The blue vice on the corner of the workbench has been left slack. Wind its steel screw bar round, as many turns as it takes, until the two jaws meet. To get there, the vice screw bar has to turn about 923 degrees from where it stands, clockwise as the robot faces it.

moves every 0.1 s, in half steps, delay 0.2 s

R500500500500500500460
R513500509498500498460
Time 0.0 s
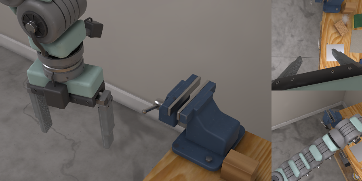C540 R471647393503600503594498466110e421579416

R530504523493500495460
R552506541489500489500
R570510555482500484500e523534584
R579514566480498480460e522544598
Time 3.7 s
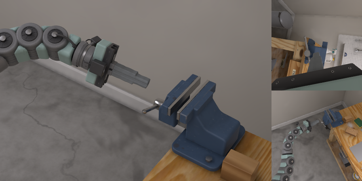C540 R507685472591524465534409524000e390676475

R508504439
R486524439
R474544444
R476572458
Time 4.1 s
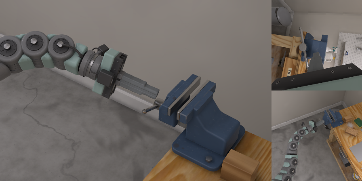C540 R509686460591524465534409524000e391677466

R487594475
R504610498500502500500
R517604526500504502500
R537572565
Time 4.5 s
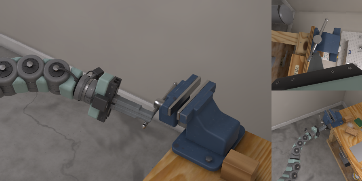C540 R507703454591523465533409524000e387686464

R545548584e549478608
R550508597e556460599
R555474605e561442582
R548434596502494502500e544444554
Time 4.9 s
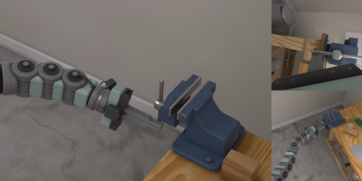C540 R514713464590523463533409523000e393684479

R534406575e523456530
R513394533
R500386502
R480402466
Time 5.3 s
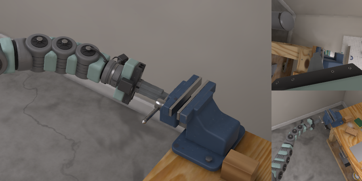C540 R522698478590525464534409523000e402674490

R463428433
R453462414
R450496405
R455536410
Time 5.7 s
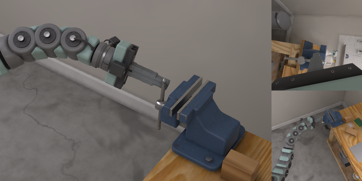C540 R516684471591525466534409523000e397676484

R462570421
R479594456
R494606484
R514606519
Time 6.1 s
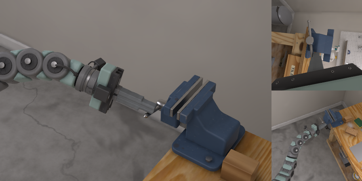C540 R508695455591524466532408523000e386688470

R531588551
R544554578
R549524589
R552486597
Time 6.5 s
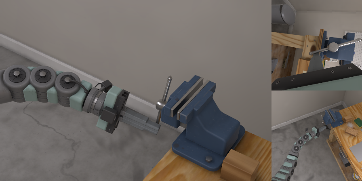C540 R514712461591523464532408524000e393688477

R550450597
R536420581
R522398556
R506390517
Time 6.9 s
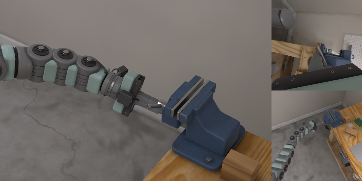C540 R522707474590524464534409523000e403677488

R490394485
R473418448
R460442426e460526460
R453476410
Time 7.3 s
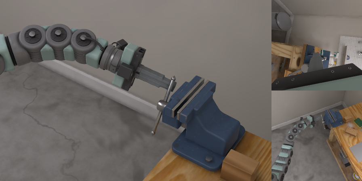C540 R520686474591525466534409523000e400675486

R450512401
R457548412
R469580433
R485602467
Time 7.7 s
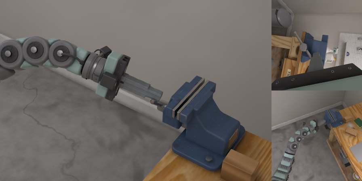C540 R510688457591525467533408523000e389684476

R504612498
R519598530
R537568563
R542542578
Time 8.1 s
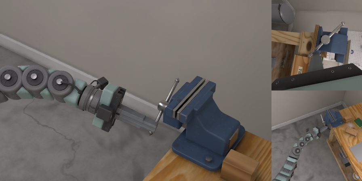C540 R511708455591523465532408524000e389690473

R545510584
R543484586
R536464577
R526456562
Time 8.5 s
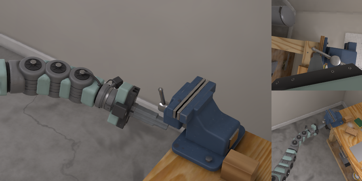C540 R519712466590523463533409524000e398684481

R516462541
R510468521
R508476515
R505482512
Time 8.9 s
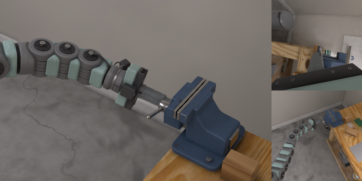C540 R523705475590524464534409523000e404675488

R505490506
hold
hold
R489504507
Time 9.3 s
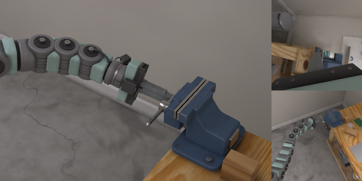C540 R524703476590525465534409523000e404674489

R471512515500500500540
R447516532500500500540
R432510545500500498540
R421508554498500498540
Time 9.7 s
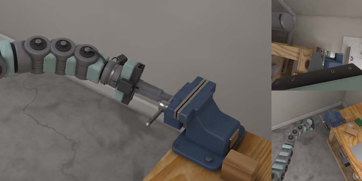C540 R518704479590525465534409523000e399679490

R419504554498500500540
R430502547500500500540
R446498540500500498540
R465500528498502498540
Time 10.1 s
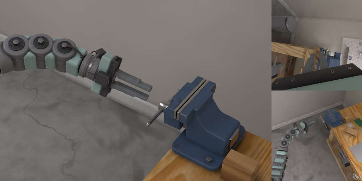C540 R502705490591525466534409523026e384687496

R480498516498502498540
R493498507500500498540
R496500502500500500540
R500500500500500500540
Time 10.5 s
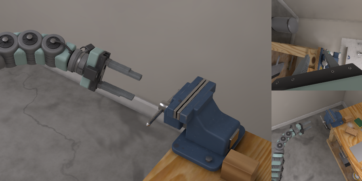C540 R497705494591524465533409524058e379688498

R502500500500500500539
hold
hold
hold
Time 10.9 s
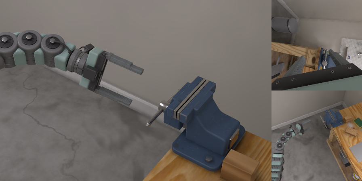C540 R497705494591524465533409524098e379688498

hold
hold
hold
hold
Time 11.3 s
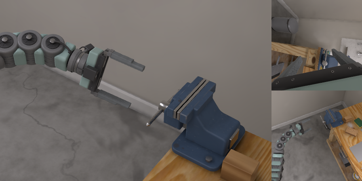C540 R497705494591524465533409524110e379688498

hold
hold
hold
hold
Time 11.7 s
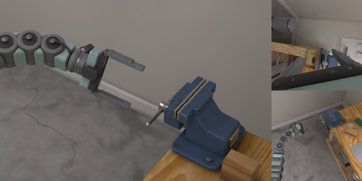C540 R497705494591524465533409524110e379688498

hold
hold
hold
hold
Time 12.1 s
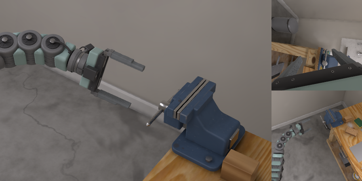C540 R497705494591524465533409524110e379688498

done
